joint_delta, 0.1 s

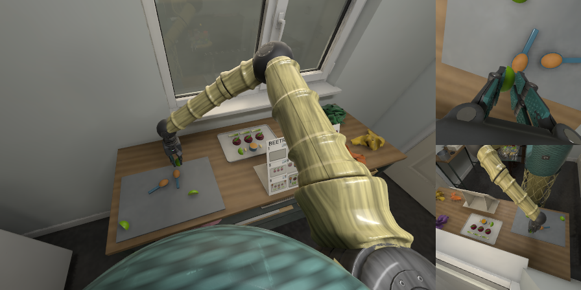R joints 103 13 50 97 -78 -52 -112, 702 56 97, -1 0 -100, -12 99 0, 21. Torso joints 833. Base. Head -15 48. Camera 126 -20 820, 65 -17 -74, -26 -97 0

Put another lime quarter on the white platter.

R509545485522488501484494 B500500500
